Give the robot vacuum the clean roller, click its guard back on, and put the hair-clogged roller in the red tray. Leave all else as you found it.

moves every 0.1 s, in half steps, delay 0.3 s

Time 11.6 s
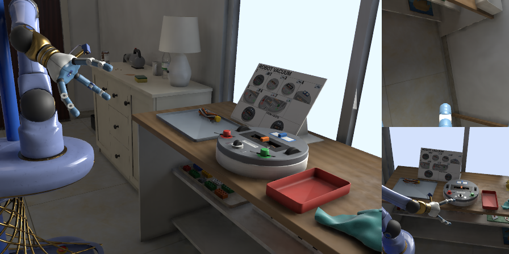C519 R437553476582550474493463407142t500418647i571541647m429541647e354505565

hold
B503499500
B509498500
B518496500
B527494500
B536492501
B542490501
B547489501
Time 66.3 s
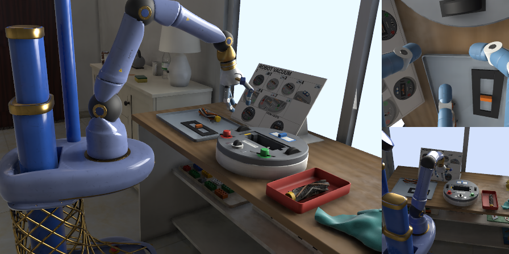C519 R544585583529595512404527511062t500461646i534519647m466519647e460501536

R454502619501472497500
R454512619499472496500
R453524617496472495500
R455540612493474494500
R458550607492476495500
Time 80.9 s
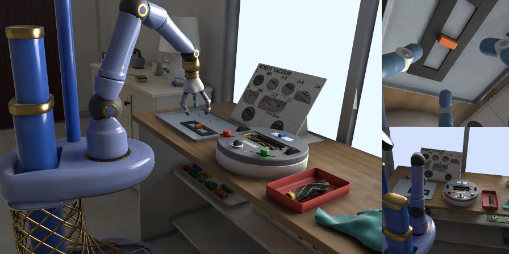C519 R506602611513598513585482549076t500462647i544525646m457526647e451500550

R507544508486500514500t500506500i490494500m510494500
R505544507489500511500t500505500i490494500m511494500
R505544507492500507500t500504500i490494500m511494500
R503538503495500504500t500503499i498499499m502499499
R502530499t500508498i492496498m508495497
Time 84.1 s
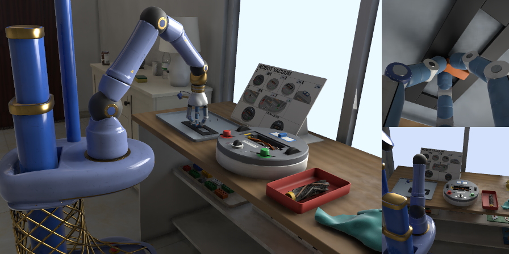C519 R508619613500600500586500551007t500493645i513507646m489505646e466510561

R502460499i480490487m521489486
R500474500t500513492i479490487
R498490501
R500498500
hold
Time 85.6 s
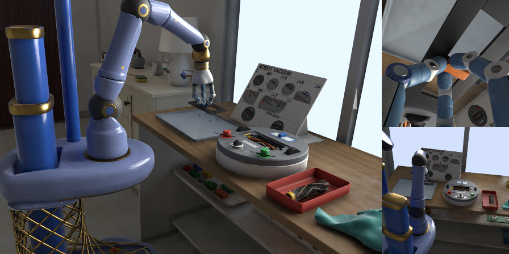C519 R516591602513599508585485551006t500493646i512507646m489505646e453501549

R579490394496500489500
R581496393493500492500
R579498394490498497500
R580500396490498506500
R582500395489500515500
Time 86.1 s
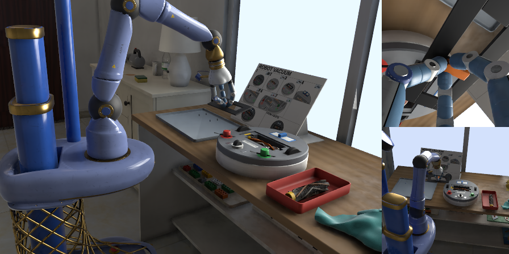C519 R536584575528595512581470551006t500493645i512507646m489505646e447498539

R583504395489500526500t500512493i478491487m523491486
R580514398490498534500
R567540418493498531500
R547566443493500522500
R523568472496500512500
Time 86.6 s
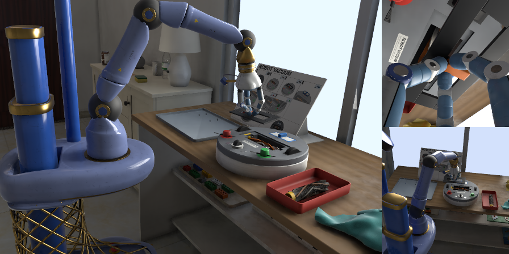C519 R559585544511599503583489555006t500494645i512507646m489505646e472508535

R507556491
R499530498
R498510501
hold
hold
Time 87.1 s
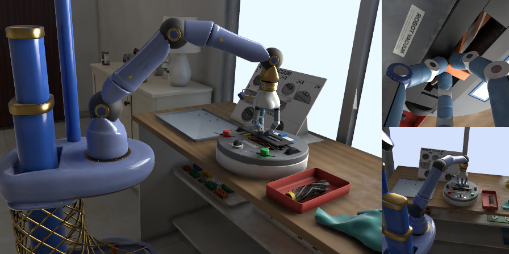C519 R564599536499600500583500555006t500494645i512507646m489505646e486518534

R499508498509500490500
R499516496518500480500t500511494i478491486m523492485
R496514495517500483500
R499508496510500492500
R502504495503500497500
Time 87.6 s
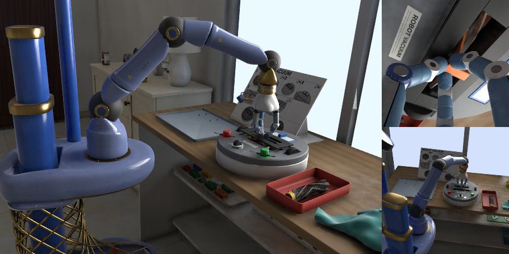C519 R565601536506600506583491555006t500494645i512507646m489505646e483515531

R505502490
R502504495497500497500
R501506497494500496500
R496504495
R493500492498500501500
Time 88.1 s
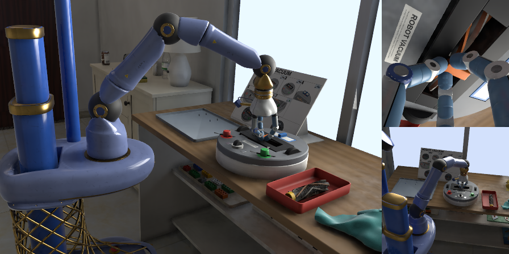C519 R565602535511599510582486555006t500494645i513507646m490506646e481514530

R493502494495500508500t500509494i477492486m523492485
R499506498491500514500
R502508499492500512500
R502508499
R502512499t500508496m523492486
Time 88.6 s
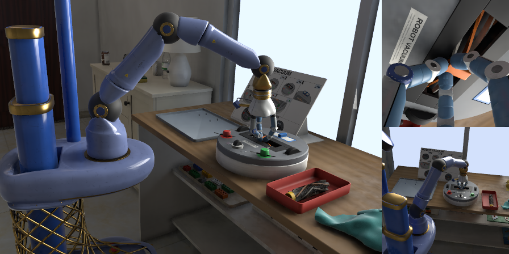C519 R564603535509599506582490556006t500495645i513508646m490507646e481514531

R502514499
R502514499
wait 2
R502504499
R502496499
R502494499t500507497i476492486
hold
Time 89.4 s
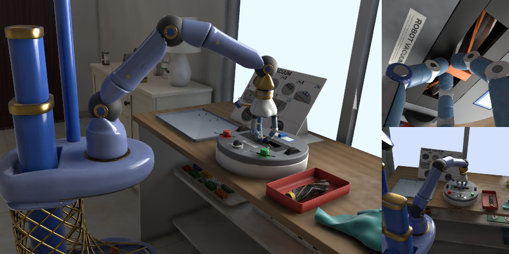C519 R564604535505600503583494556005t500495644i513508646m490506646e484516532

Rt500508496m524492485
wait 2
R501492497
R501486497
R501482497i475492485m524492484
R500484500t500507496m523493486
Rm524493485
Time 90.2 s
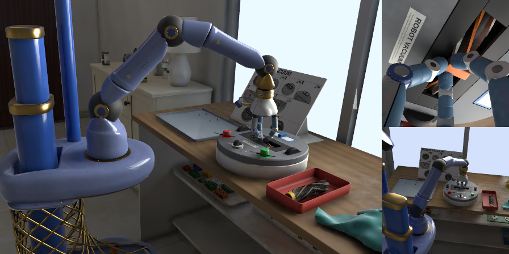C519 R564604535505600503583494556006t500494645i513508646m490506646e484516532

hold
R500498500
hold
hold
hold
R501502502508500493500
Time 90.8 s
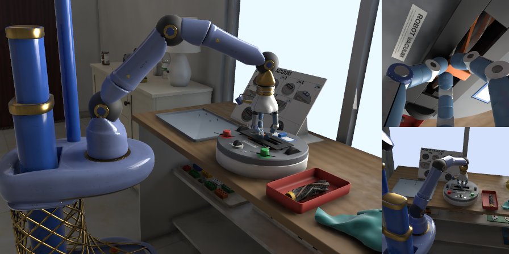C519 R564601535505600503583494556006t500494645i513508646m490506646e483515532

R499506503515500488500
R498508501515502488500
R500508500
R502506495503500497500
R503504492t500506497
R504504494497500497500
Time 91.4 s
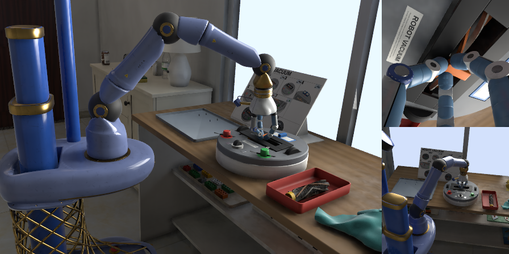C519 R564602536511599510582485555006t500494645i513508646m490506646e481513530

R503506497494500496500
R498504494i474492484m525492484
R492504490498498501500m524493485
R495504491495500508500
R498506494489500515500t501504498
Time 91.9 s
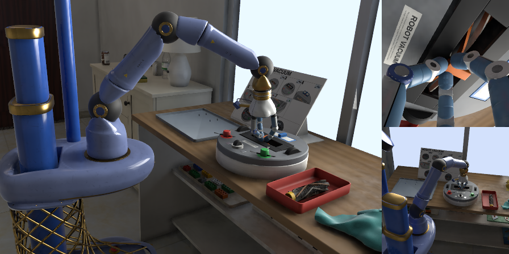C519 R565603535514599509582483555006t500495645i513508646m490506646e480513530

R500510496
R499512496496500506500
R499516496
R501520497t501503498m524492485
Rt500511493i480486488m519487487
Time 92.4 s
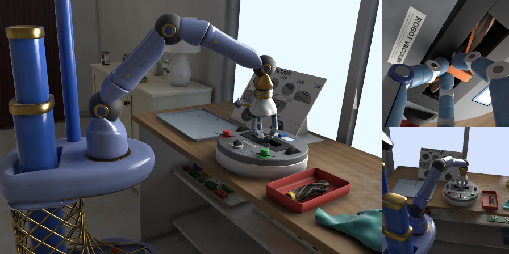C519 R564603535508600505582491556006t500496645i513510646m490507646e482515531

R500520496
hold
hold
R500506496
R500492496
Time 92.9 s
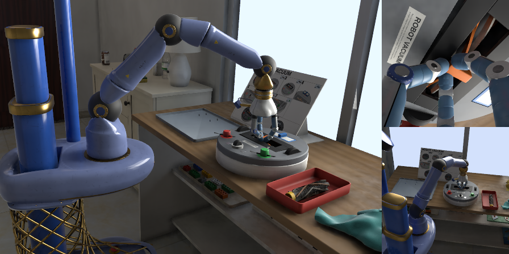C519 R564604535508600505582491556005t500496644i513509646m490506646e483515531

R500488496
R499486496
R501492497
hold
hold
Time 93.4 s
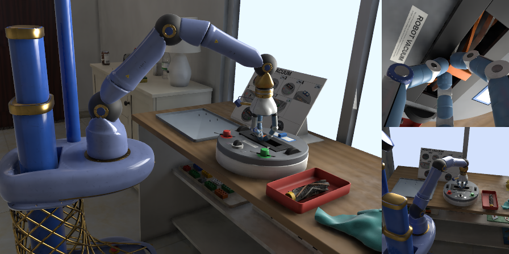C519 R564602535507600505582492556005t500496645i513507646m490505646e482515531

hold
R500500506506500498500
R499500509509498496500
R498502507509498496500
R498506501507500497500
R502506495
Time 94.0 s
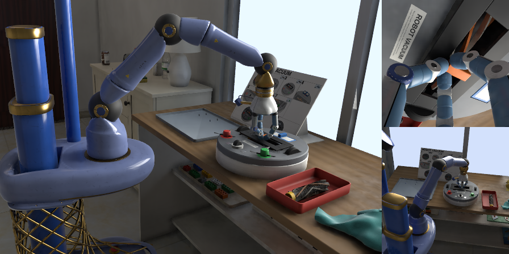C519 R564602535508599507582490556004t500495645i513507646m490504646e482515531

R505504492499500498500
R504504494497498497500
R501506497494500496500t500512492i480490488m519491488
R494504496
R492502495497500499500
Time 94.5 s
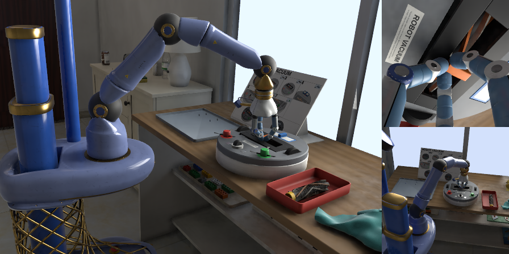C519 R565603535510599510581486557004t500495645i513507646m490504646e482514529

R493502494495498508500
R499504498491498514500
R502508499492500512500
R500508500
R501512502499500503500
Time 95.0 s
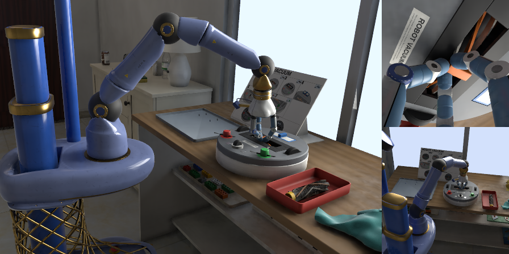C519 R564604535506600505581492558004t500496644i513508646m490505646e483515531

R501516502
hold
hold
R502504499
R500496500
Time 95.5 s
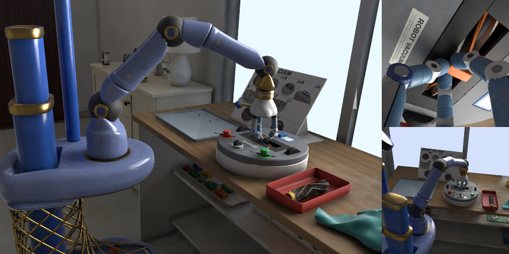C519 R564604535504600504581494558004t500496643i513508646m490505646e484516532

R500494500
hold
hold
R499498498t500506497i489495495m510495495
Rt500501500i499500500m501500500
R499500498t500499500i501500500m499500500
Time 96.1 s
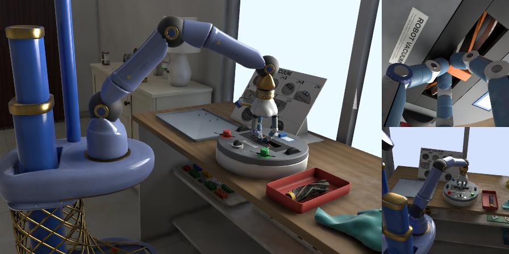C519 R564604535504600504581495558005t500496644i513507646m490504646e484516532

R500502500t500499499i501501499m499501499
R500502500t500498499i501501499m499501499
R500496500t500497500i502501500m498501500
R500480500t500487501i507504500m492505500
R496458500499500498500t500482502i512507500m488508500
R480434499499500492500t500478502i515509500m485510500
R463414499498500484500t500479501i516510500m484510500
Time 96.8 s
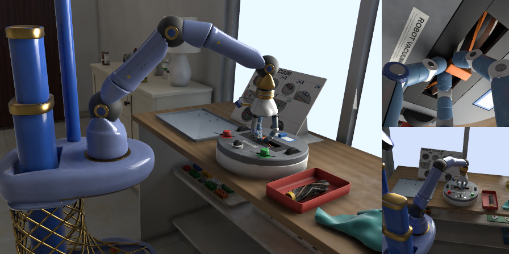C519 R564602535504600503581495558014t500490645i517510647m486506646e484516532

R442404499499500475500t500480501i516510500m484510501
R429406500497500469500t500481500i516509500m483510500
R431420499497502471500t500484500i513507500m486508500
R446440499498502479500t500490500i507504500
R471468498498500490500i502501500
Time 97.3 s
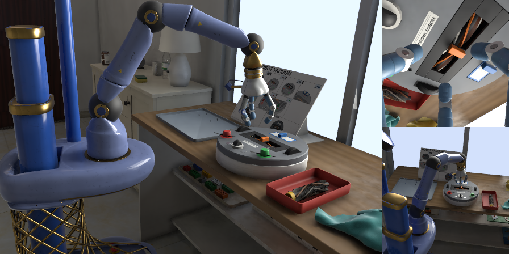C519 R555584535518598502580484558065t500460647i537522647m466519647e469506532

hold
R500500500m499501500
hold
hold
hold
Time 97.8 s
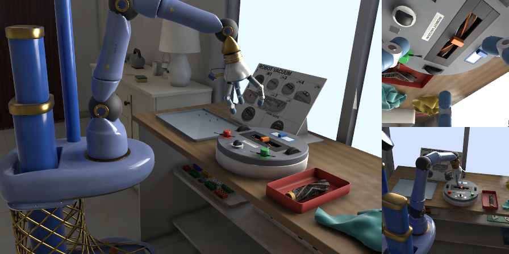C519 R546573535531595500577474558089t500448647i546526647m455526646e447497533

hold
hold
hold
hold
hold
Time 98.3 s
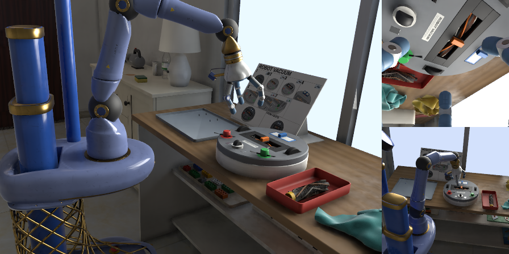C519 R546573535531595500578475558089t500448647i546526647m455526646e447497533

hold
hold
hold
hold
hold
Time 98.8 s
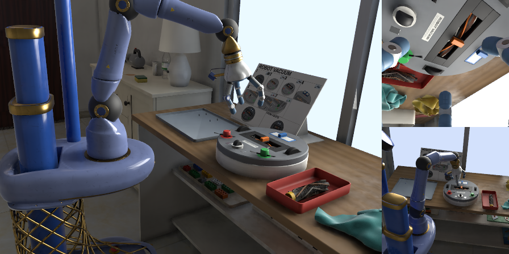C519 R546573535531595500578475558089t500448647i546526647m455526646e447497533

done
